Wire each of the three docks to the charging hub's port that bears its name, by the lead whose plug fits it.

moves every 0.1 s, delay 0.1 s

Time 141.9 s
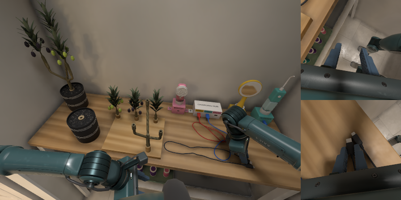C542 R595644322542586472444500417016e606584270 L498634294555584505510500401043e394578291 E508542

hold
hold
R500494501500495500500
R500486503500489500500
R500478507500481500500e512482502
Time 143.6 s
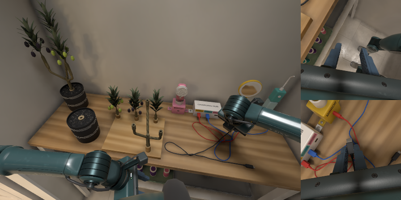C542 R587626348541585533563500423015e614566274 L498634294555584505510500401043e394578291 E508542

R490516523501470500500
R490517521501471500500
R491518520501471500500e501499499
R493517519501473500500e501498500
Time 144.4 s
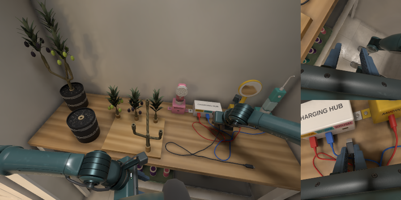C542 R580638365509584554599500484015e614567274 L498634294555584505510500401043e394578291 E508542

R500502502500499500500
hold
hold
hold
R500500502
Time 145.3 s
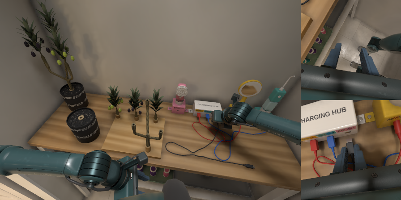C542 R580639367508584554599500486015e613567276 L498634294555584505510500401043e394578291 E508542

R501500506
R501500505
R501500504
R500500503
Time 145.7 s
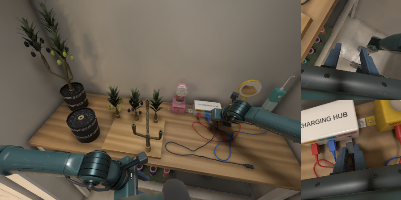C542 R581639370508584554599500486015e611567277 L498634294555584505510500401043e394578291 E508542

R500500503
R500500503
R501500503
R501501504499501500500
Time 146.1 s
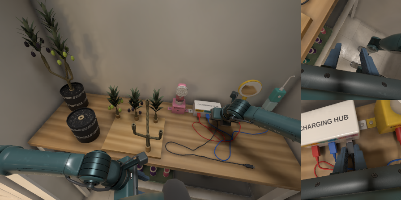C542 R581639371508584554599500486015e611567278 L498634294555584505510500401043e394578291 E508542

R501501506
R501501507
R501501508
R502501510
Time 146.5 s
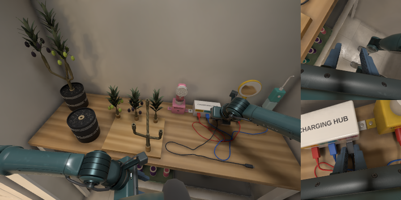C542 R581638372508585553599500485015e610567280 L498634294555584506510500401043e394579292 E508542

R502501512
R502501513
R502501515
R502501515
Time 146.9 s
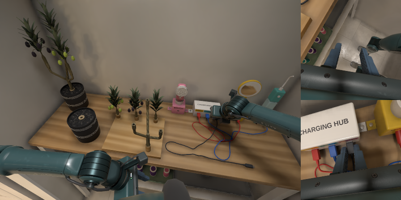C542 R581638374509585552599500484015e608567281 L498634294555584506510500401043e394579292 E508542

R502501516
R502500518
R502500520
R503499521
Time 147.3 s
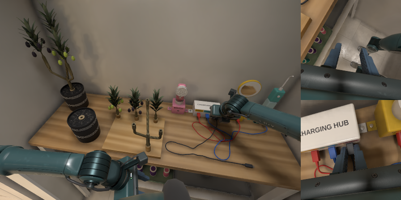C542 R582639375508586550599499485016e607568283 L498634295555584506510500401043e394579292 E508542

R502499520
R502499521
R503499523
R501503503500500500500
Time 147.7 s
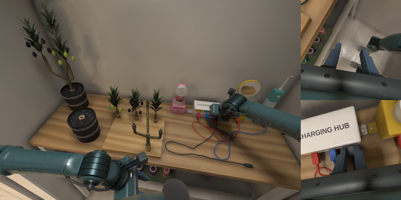C542 R582639377509586550599499485015e606568284 L498634295555584506510500401043e394579293 E508542

hold
R500503503
hold
hold
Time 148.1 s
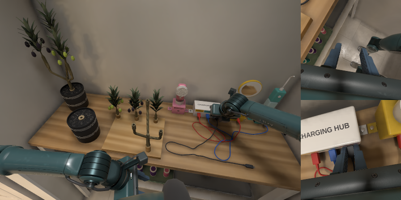C542 R582639375509586550599499485015e607568283 L498634294555584506510500401043e394578292 E508542

hold
R500503502
R500503500
hold
hold
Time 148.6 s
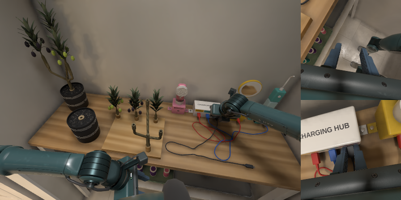C542 R582639375509586550599499485015e607568282 L498634294555584505510500401043e394578291 E508542

hold
R500500500500500500500
hold
hold
hold
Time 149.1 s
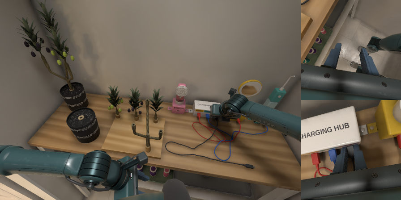C542 R582639375509586550599499485015e607568282 L498634294555584505510500401043e394578291 E508542

R500500500500500500512
hold
hold
hold
R501498498500502500500
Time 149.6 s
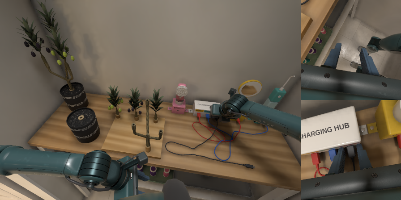C542 R582639375509586550599499485027e607568282 L498634294555584505510500401043e394578291 E508542

R501491494500507500500
R502484488500513500515
R505479478501521500500
R508480469501528499500
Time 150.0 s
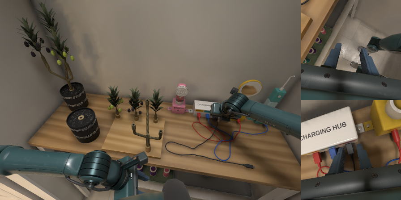C542 R582636372513586549597499475032e608566281 L498634294555584505510500401043e394578291 E508542

R510484464502530499500
R511490461501530498500
R513494459501531498500
R512498458501531498500
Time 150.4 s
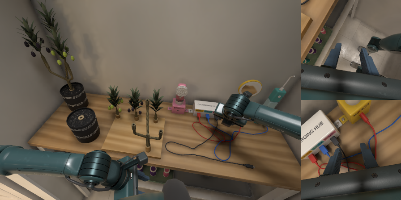C542 R586629358533584542579499438042e613566276 L498634294555584505510500401043e394578291 E508542

R512501457501531498500
R512502457501531498500
R512504456500531498500e502505494
R511507456499531498500e502503495
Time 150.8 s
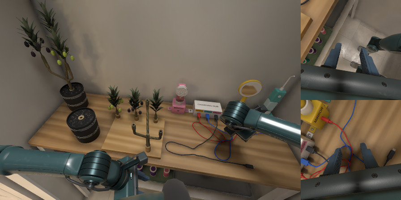C542 R591628340551583525544500410042e615569272 L498634294555584505510500401043e394578291 E508542

R511509457500531497500e502501497
R510513461500529497500e501504496
R508516468500526498500
R505518476499521499500
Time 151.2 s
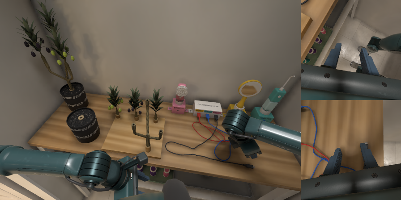C542 R596632323559581501502500400042e616570270 L498634294555584505510500401043e394578291 E508542

R502518486499514499500
R500515494500508499500
R500508498
hold
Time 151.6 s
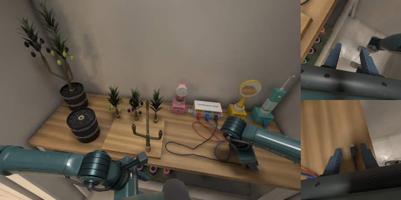C542 R597639316559580487479500402042e614574269 L498634294555584505510500401043e394578291 E508542

hold
hold
R499500500500500500484
R498502500
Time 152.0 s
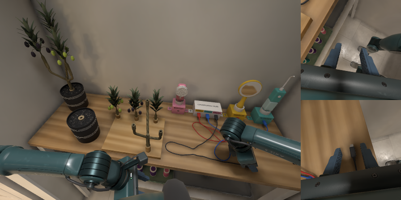C542 R597639316559580487479500402042e614574269 L498634294555584505510500401043e394578291 E508542

R498504500
R499505500
R499506500
R500506500
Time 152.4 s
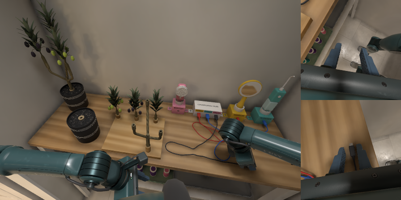C542 R596641316559580487479500402026e614575269 L498634294555584505510500401043e394579291 E508542

R500506500
R500506500
R500506499
R500506499
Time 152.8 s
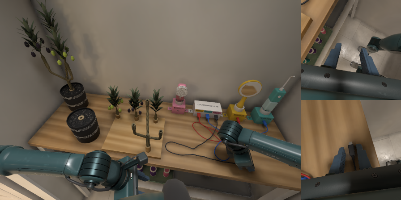C542 R596644316559580487479500402026e613576269 L498634294555584505510500401043e394579291 E508542

R500505500
R500500500
hold
hold
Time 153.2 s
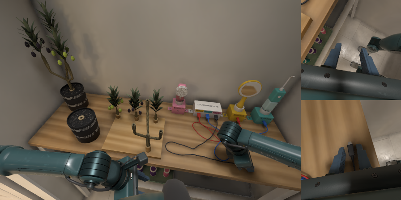C542 R596644315559580487479500402026e613576269 L498634294555584505510500401043e394578291 E508542

hold
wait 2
R500500501500500500474
hold
hold
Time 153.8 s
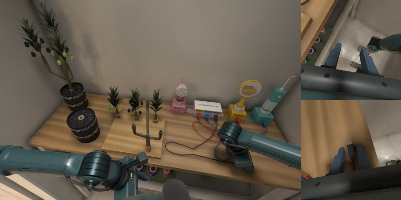C542 R596644315559580487479500402023e613576269 L498634294555584505510500401043e394578291 E508542

hold
hold
hold
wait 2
R499488502500496501500
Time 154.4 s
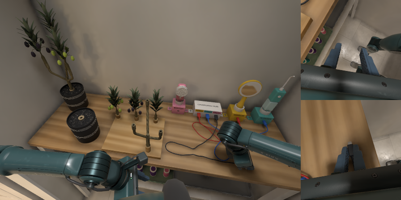C542 R596644316559580487479500402012e613576269 L498634294555584505510500401043e394578291 E508542

R498475505500491501500
R493461512500483500500
R486454519500477500500e507470511
R478453527500473500500e503461520
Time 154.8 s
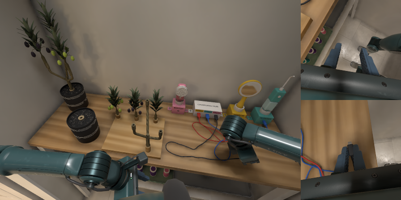C542 R594632319560580498497500400012e615572269 L498634294555584505510500401043e394579291 E508542

R471459531500473501500e496467522
R464468534500473501500e489480522
R459475536500472500500
R454486537500472500500
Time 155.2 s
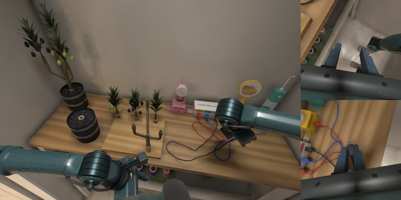C542 R581616332556580521536500407012e614559278 L498634294555584505510500401043e394578291 E508542

R452495536500473501500
R451505535500473501500
R451512534501473501500
R452521533501472501500e475505516
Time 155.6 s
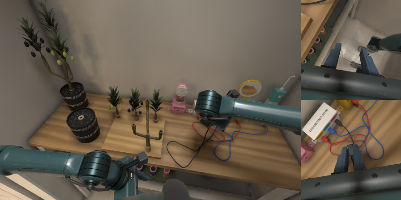C542 R561615347543581541569499428012e604558288 L498634294555584505510500401043e394578291 E508542

R454526531501472500500
R457531531501472500500
R461534530501473501500
R470533529501475501500
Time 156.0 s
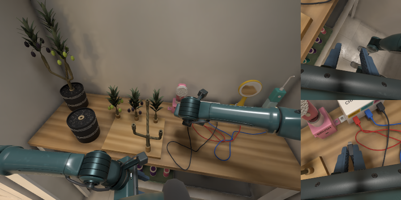C542 R542626361524580555592499461012e594561294 L498634294555584505510500401043e394578291 E508542

R479530526500479501500
R489523522500487501500
R496517517
R499509509500499501500
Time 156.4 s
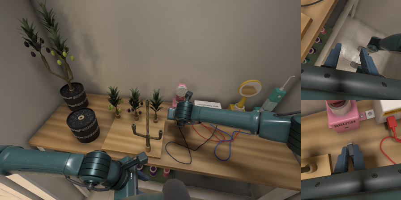C542 R534636371509580559599500486012e586566296 L498634294555584505510500401043e394578291 E508542

hold
hold
hold
hold
hold
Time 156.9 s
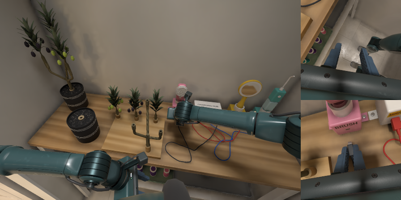C542 R534638373508580559599501486012e585567296 L498634294555584505510500401043e394578291 E508542

R501500501
R501500504
R501500506
R501500506
R502500506501501499500
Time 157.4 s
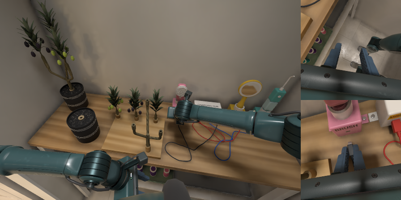C542 R534638374508580559599501486012e584567296 L498634294555584505510500401043e394578291 E508542

R502500506
R501500505
R501500505
R500500506
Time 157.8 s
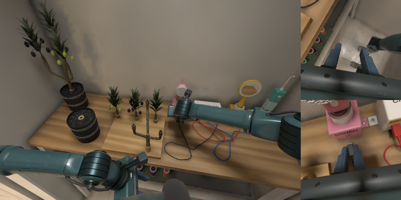C542 R535638377509580560599500485012e583567297 L498634294555584505510500401043e394578291 E508542

R500500506
R501500505
R501500505
R501499504
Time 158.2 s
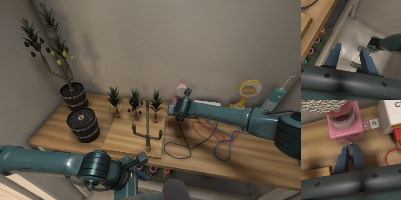C542 R535638379509580560599500485012e581567297 L498634294555584505510500401043e394578291 E508542

R500499503
R500500503
R500500504
R501500504
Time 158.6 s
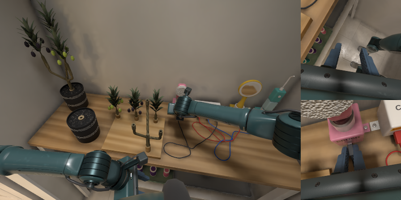C542 R535638380509580560599500485012e580567298 L498634294555584505510500401043e394578291 E508542

R501500505
R501500507
R502500509
R502500511
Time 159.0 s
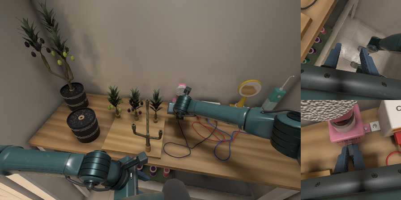C542 R535638381509580559599500485012e579567298 L498634294555584506510500401043e394578292 E508542

R503500512
R503500514
R503500515
R503500515
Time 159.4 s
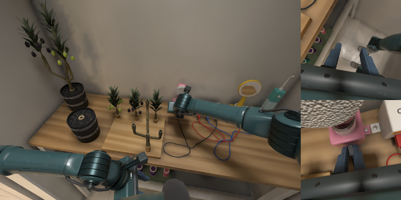C542 R535638383509581558599500485012e578567299 L498634294555584506510500401043e394579292 E508542

R503500517
R503499519
R504499521
R504499522
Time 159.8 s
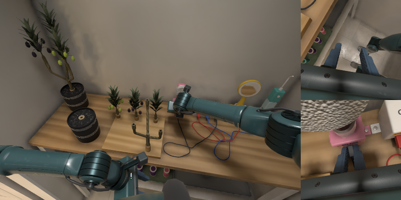C542 R536638384509582557599499485013e577567300 L498634295555584506510500401043e394579292 E508542

R500502502499500500500
hold
hold
hold
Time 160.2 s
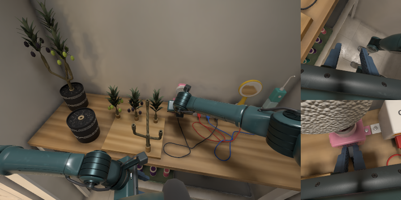C542 R535638383510582556599499484012e577567298 L498634294555584505510500401043e394578291 E508542

hold
hold
R500502501
R500502500
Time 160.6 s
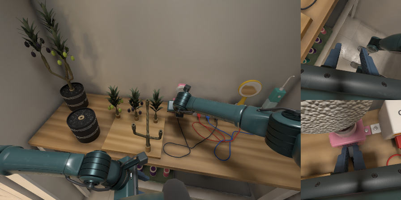C542 R535638383510582556599499485012e577567299 L498634294555584505510500401043e394578291 E508542

hold
hold
R499502500500500500512
hold
R500502500
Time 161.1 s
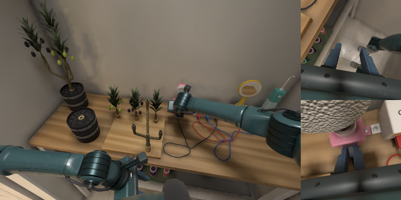C542 R535638383510582556599499484015e577567298 L498634294555584505510500401043e394578291 E508542

hold
R501499499 L499499501
R503490495 L495492504500499502500
R507479489500501500518 L490486509500495503540
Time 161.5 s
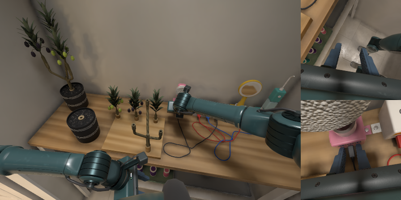C542 R535639383510582556599499485024e577567298 L498634294555584505510500401043e394578291 E508542

R516470481500504500500 L487484514499486505540
R525465475500508500500 L484487518498476506540
R530461472500510501500 L482489519498471506540
R529460473500511501500e534477488 L479492519497470506538
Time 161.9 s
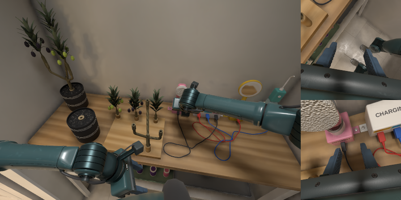C542 R542627375513582556598499479042e589562296 L493628300547587514529500404066e392576291 E508542

R526456474499514500500 L477493518497470506500
R523454476498516500500 L475494518496470505500e499497501
R518451479498518501500 L474495517496470504500e498496501
R514450481498520501500 L474496517496470504500
